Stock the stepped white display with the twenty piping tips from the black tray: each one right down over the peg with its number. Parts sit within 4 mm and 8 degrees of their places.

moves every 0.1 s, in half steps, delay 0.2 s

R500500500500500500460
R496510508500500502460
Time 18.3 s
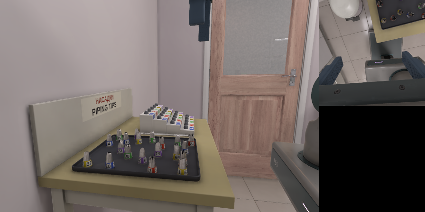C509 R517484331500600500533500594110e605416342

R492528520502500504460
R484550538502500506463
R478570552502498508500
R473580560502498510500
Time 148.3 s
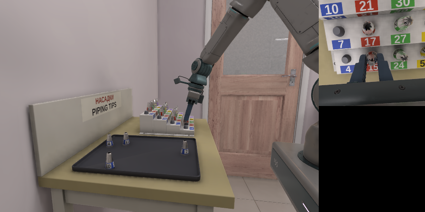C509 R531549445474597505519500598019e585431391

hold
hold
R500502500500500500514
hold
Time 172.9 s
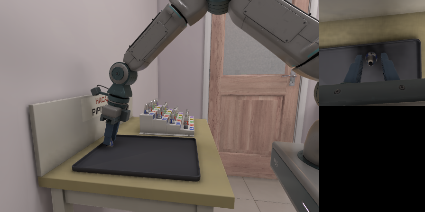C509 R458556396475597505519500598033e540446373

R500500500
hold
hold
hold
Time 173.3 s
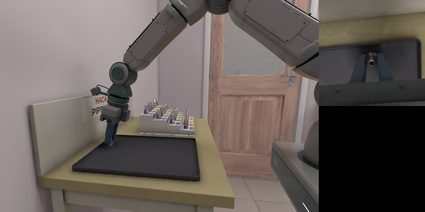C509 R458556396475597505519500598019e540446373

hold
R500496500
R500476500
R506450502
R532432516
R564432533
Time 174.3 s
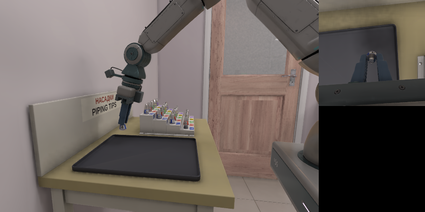C509 R471540402474597505519500598017e553436372

R602476551
R602480551
R604488553
R606494553
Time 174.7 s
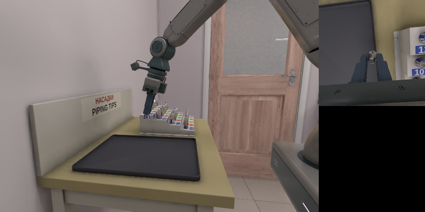C509 R492534413474597505519500598017e568428374

R604504553500500500500
R602514551
R596534549e540500526
R586550543
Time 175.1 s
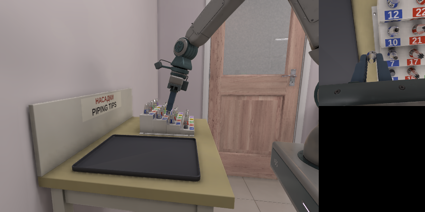C509 R513533423474596505519500598017e580424374

R560558531
R530554514
R508534504
hold
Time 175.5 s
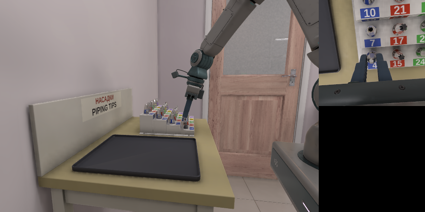C509 R528543431474597505519500598017e586425380

hold
hold
R500500500
hold
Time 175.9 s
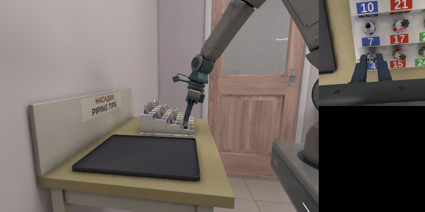C509 R529546431475597505519500598017e585426383

R502498500500500504500
R502496500502500508500
R502494502502500512500
R500496502502500512500
R502504502
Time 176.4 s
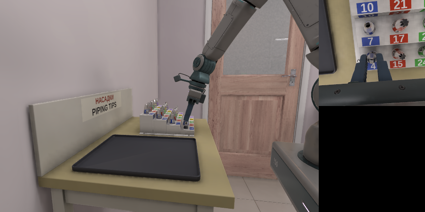C509 R529546431472596505519500598017e587426383

R500512500
R498510498
hold
R502500500
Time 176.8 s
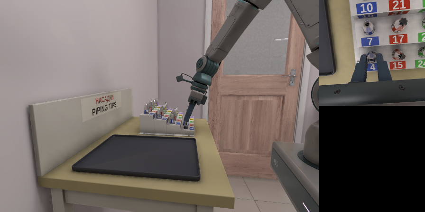C509 R529547431467594506519500598017e589426385

hold
R500502500
R500504500
R500508500
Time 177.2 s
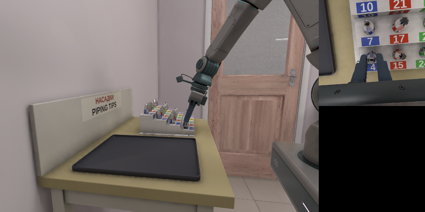C509 R529547431467594506519500598017e589427385

R500510500
R500512500
R500510500
R500510500
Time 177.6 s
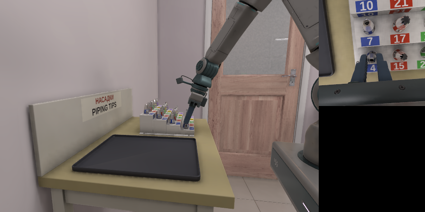C509 R529549431467594506519500598017e589427386

R500500500
hold
hold
hold
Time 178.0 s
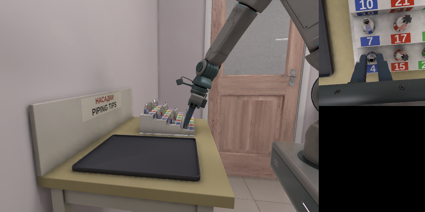C509 R529550431467594506519500598017e589428387

hold
hold
R500498500500500500516
hold
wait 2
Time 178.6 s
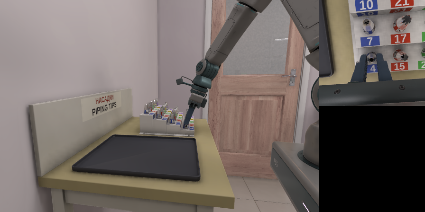C509 R529549431467594506519500598028e589428387

R500496500
R500478500
R506454498
R522430496500500502500
R540418492500500504500
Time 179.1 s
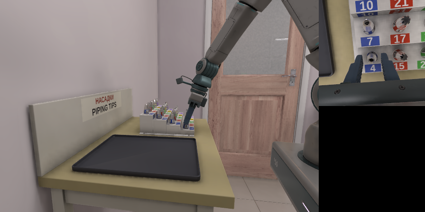C509 R529548431467594506519501598033e589427386

R558420490502500508500
R566434487502500510500
R562454487502500508500
R546472490500500506500
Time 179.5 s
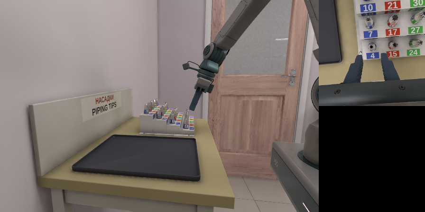C509 R536533430464593507519500598033e596420372

R524488496500500504500
hold
hold
hold
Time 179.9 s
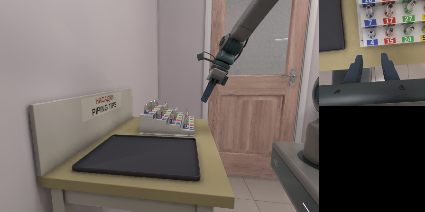C509 R546526428460591507519500598033e600417362

hold
hold
hold
hold
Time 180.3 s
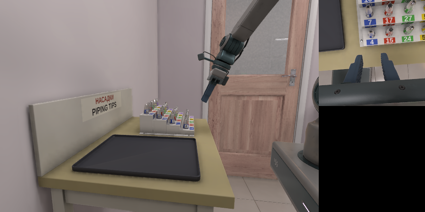C509 R546526428460591507519500598033e600417362

hold
hold
hold
hold
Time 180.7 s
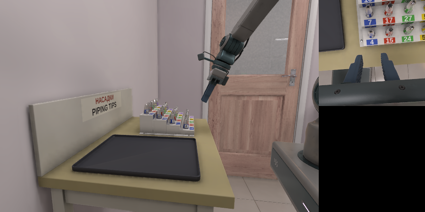C509 R546526428460591507519500598033e600417362

hold
hold
hold
hold
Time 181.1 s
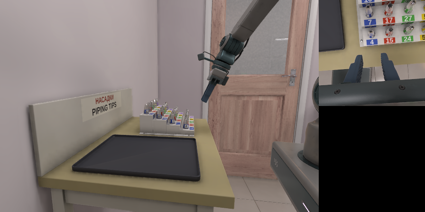C509 R546526428460591507519500598033e600417362

done
